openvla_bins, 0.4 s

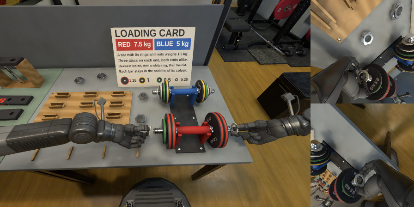R 307 97 479, -100 2 -2, 0 49 87, 34, tips 16 21 125, 24 70 125, 6 69 126, -10 42 57, -22 41 52. L -16 106 473, 100 -2 2, 1 -49 -87, 21, tips 17 -21 107, 17 -70 108, 7 -44 65, -10 -42 57, -21 -41 52. Base. Head -2 47. Camera 1322, 0 -62 -79

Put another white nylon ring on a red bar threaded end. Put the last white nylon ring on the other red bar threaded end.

123 129 128 128 128 128 51 128 128 128 128 128 128 128 128 128 128 128 128 128 128 128 130 128 129 128 122 114 15 128 128 128 128 128 128 128 128 128 128 128 128 128 128 128 128 128 128 128 128
